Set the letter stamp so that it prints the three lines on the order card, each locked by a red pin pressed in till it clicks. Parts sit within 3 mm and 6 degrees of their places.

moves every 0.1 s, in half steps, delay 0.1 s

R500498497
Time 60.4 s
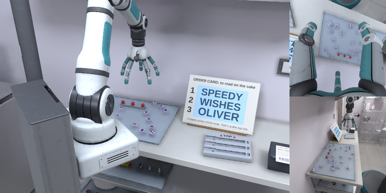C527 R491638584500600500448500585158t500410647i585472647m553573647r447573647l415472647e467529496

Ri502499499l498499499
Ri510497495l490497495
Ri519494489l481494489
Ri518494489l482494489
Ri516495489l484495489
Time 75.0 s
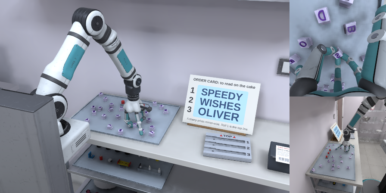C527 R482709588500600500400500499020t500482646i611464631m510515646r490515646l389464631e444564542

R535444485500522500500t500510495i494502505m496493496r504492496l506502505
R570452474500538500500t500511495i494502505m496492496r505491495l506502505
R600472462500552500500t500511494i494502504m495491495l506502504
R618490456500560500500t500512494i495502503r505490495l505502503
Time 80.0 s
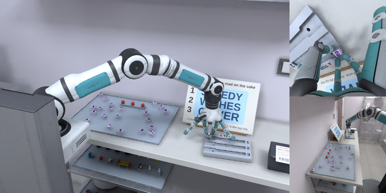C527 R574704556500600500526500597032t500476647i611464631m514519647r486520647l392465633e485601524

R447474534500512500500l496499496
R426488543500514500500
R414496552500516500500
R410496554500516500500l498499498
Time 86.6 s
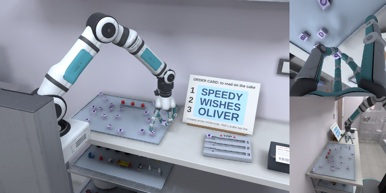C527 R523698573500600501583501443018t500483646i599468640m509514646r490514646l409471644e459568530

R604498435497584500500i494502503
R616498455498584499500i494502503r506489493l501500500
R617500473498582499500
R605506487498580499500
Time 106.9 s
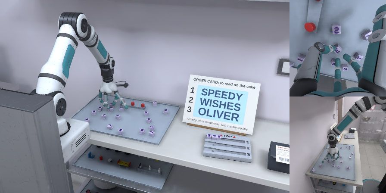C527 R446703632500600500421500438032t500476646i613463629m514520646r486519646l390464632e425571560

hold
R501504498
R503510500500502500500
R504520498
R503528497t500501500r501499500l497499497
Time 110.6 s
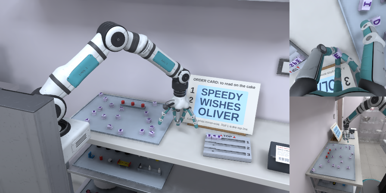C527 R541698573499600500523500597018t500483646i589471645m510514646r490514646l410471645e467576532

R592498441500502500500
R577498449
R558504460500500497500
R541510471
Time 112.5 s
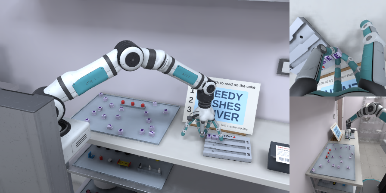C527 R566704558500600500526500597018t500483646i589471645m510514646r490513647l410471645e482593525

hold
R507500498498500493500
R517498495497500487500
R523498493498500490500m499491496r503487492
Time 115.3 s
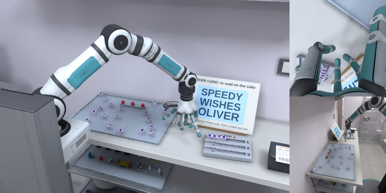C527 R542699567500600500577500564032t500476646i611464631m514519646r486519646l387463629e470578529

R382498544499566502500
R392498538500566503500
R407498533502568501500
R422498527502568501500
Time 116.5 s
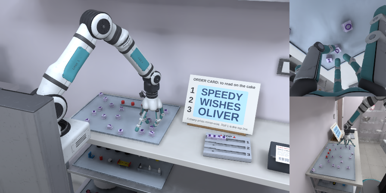C527 R505702581500600500593500462032t500476646i611464630m514519646r486519646l387463629e452565536

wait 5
R501500498
hold
hold
hold
R497504497500502500500
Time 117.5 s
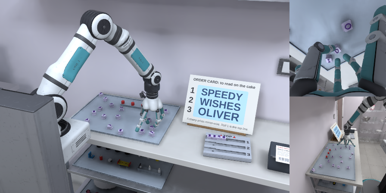C527 R506703581500600500593500462032t500476646i611464630m514519646r486519646l387463629e453566536

R497510497
R498520499500502500500
R498528499500502500500t500501500i501500499m500499500r501499500
R498524499
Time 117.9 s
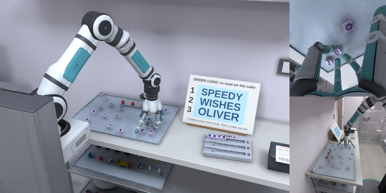C527 R505706581500600500592500461032t500476646i611464630m514519646r486519646l387463629e454567537

R498514499t500505498i500501500m498497499r503496498l501501501
R498504499t500502500i502499498m499499500r502498500l500500499
Rt500504501i503499497m498497501r502497501l499500499
Rr502498501
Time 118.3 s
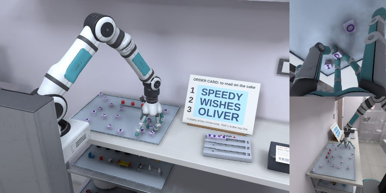C527 R505709581500600500592500461026t500479646i610464632m513518646r488517646l389464630e455569538

Rt500504500m497497500r503496500
Rt500504500m497496500
Rt500506497i501500499m497496497r503496497l502501502
Rt500511494i498500501m495493495r505492495l506502505
Rt500514491i495501504m493490493r507490493l506502505
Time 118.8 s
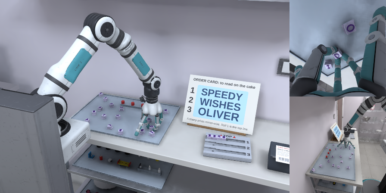C527 R505709581500600500592500461020t500482647i610464632m511515647r490515647l387463629e455569538

R500488497i494502505m494490494l506502505
R503474497500498500500i496502503r507489493l506502505
R520454491500486500500i497501502l506502505
R544442481500470500500t500512493r506488493l506502504
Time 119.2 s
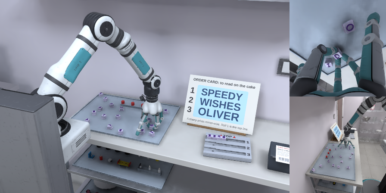C527 R506707581500600500592500461018t500484646i602467639m510515646r490515646l394466635e454568537

R578454468500450500500l506502504
R606476457500432500500l507502504
R623494450500424500500i503499498l507502504
R628498449500422500500l507502504
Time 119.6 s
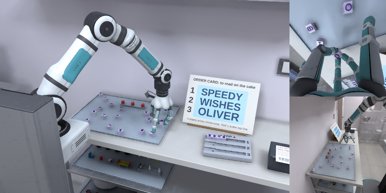C527 R521698575500600500600500495018t500484646i597468642m510515646r490515646l402468640e458568532

R624498449500422500500l506502503
R616498452500422500500
R601498458500422497500
R585500465500422497500
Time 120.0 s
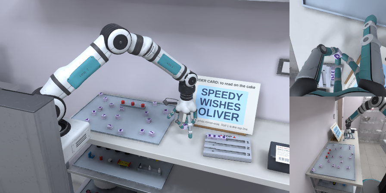C527 R548698565499600500586501551018t500484646i599468641m510515646r490515646l409470644e472579528

R565504473501422498500
R546510481501426498500
R528518487500440497500
R513524493500458497500
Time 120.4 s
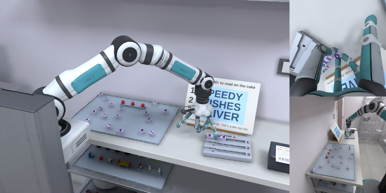C527 R564699559499600500545500589018t500484646i599468641m510515646r490515646l410471644e480590525

R504522498500478500500
R498512499t500512494m495489495r506487493l501500501
hold
R498498499500500497500
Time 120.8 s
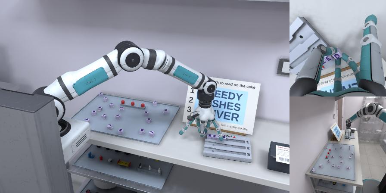C527 R566704558499600500526500597018t500483646i599468641m510515646r490514646l410471645e482594525

R498498499
hold
hold
hold
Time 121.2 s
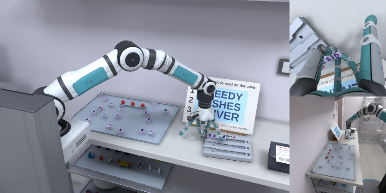C527 R566704558500600500526500597018t500483646i599468641m510514646r490514647l411471645e482594525

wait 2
R496496499
hold
Rm496490494r505487493
R497498500
hold
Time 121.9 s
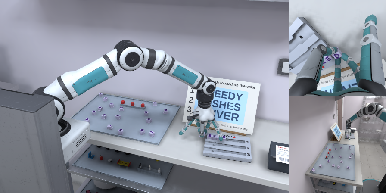C527 R566704558500600500526500597018t500483646i599468641m510514646r490514647l411471645e482593525

R498498499
R508498499500498497500
R518498499498496493500
R525498495
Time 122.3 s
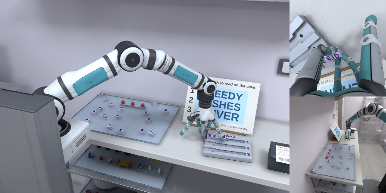C527 R568704558502600499524500597018t500482647i599468641m510514646r490513647l411471645e482594526

R528498491500500497500
R527498489
R523498490t500510494m498493496r504490494
R509500495502500501500t500504498i501500500m499497499r501497498
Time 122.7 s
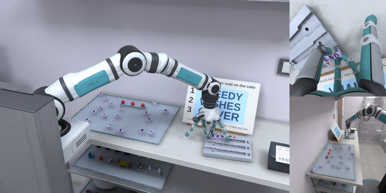C527 R573704556503600499524500597018t500482647i599468641m510514646r490513647l411471645e484598525

R498502499502500504500t500499500m500501500r500501500
R494502498501500506500r499501500
R495502496t500499500m501501500
Ri499500501r499501500
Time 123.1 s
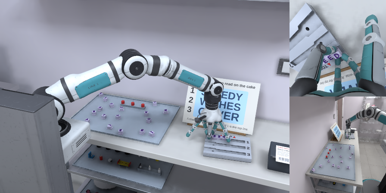C527 R574705556500600500524500597021t500481647i599468640m510515646r490515647l411471645e486602525

Rt500497500m502502500r498502500
Rt500495500i504499497m503504500r497504500l492498496
Ri507498494r497504500l487496492
Ri509497493l487496492
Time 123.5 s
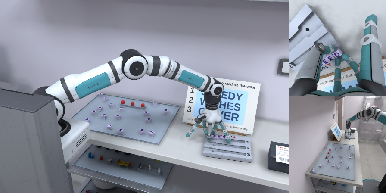C527 R574706556500600500524500597028t500477647i600467640m512518646r487517646l407470644e486602525

Rt500500499i507498494m501501500l487496491
R497496500t500501500l488496491
R496488499i506498495
R492476504i506498494l495499496
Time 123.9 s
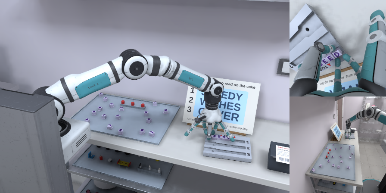C527 R574705556500600500524500597032t500476647i607465634m514519646r486519647l391464632e486602525

R479456516i505498496l498499498
R460442534
R433450557
R412472573
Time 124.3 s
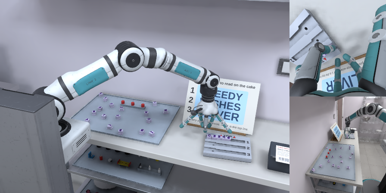C527 R568696561501600500524500597031t500476647i613463629m514519646r486519647l388463630e482594526

R402488583
R400494586
R398498588
R398498588
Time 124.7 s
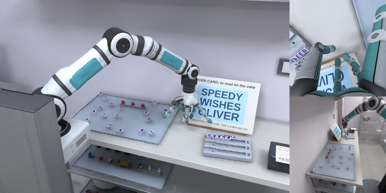C527 R547694580501600500524500597031t500476647i613463629m514519646r486519647l388463630e471583533

R398496588
R397496586
R398498588502498501500
R398498588500494503500
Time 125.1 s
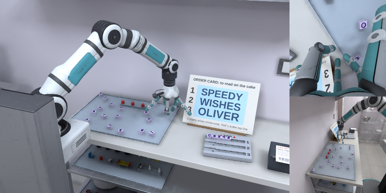C527 R525694599501600500524500597031t500476647i613463629m514519646r486519647l388463630e461577541

R400498586498482506500
R402498586498466509500
R408498582499450514500
R414498575499436517500
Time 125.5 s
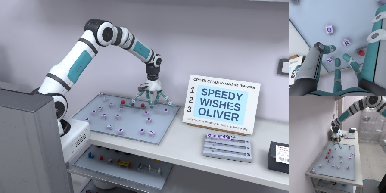C527 R504694618496600498506503600031t500476647i613463629m514519646r486519647l388463630e452577551

R428500563499430520500
R442500553499430520500
R454502540504432521500
R467506528504436521500
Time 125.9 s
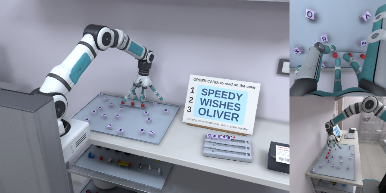C527 R489694631485599491456501590031t500476647i613463629m514519646r486519647l388463630e449584559

R482514516505450517500
R491520508504466511500
R496516502502482507500
R498508499
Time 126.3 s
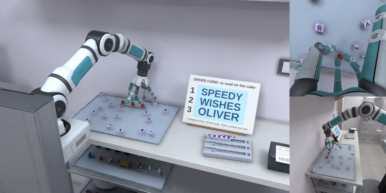C527 R485698635478597488429493570031t500476647i613463629m514519646r486519647l388463630e449592564

hold
R500500497
hold
hold
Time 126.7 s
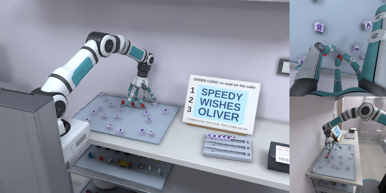C527 R485698635477597487428492569031t500476647i613463629m514519646r486519647l388463630e450594565

hold
hold
hold
R503498497
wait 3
R500502497
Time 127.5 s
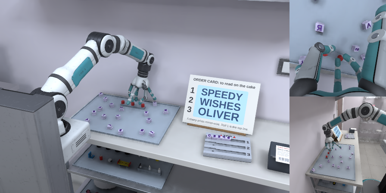C527 R485699635477597487429492570031t500476647i613463629m514519646r486519647l388463630e450594565

R500506497
R500512497
R500516500
R500512500
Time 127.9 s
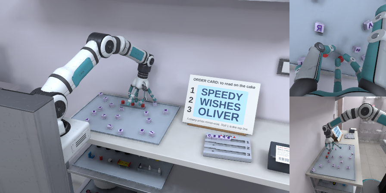C527 R485701635477597487429492570031t500476647i613463629m514519646r486519647l388463630e450595565

R498506496
R496500489
R494500482
R492500475
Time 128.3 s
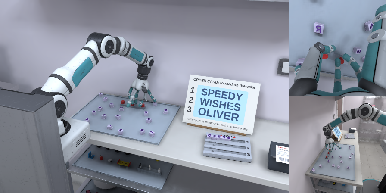C527 R485702634478597488428492569031t500476647i613463629m514519646r486519647l387463629e450595565

R488498470
R486498466l501501500
R486498466
R490500471
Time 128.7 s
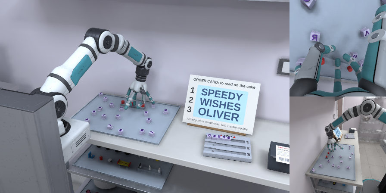C527 R482702628478597488428492569031t500476647i613463629m514519646r486519647l387463629e449589562

R494498479l501501501
R496490489l502500502
R498484496
R500482497l500500501
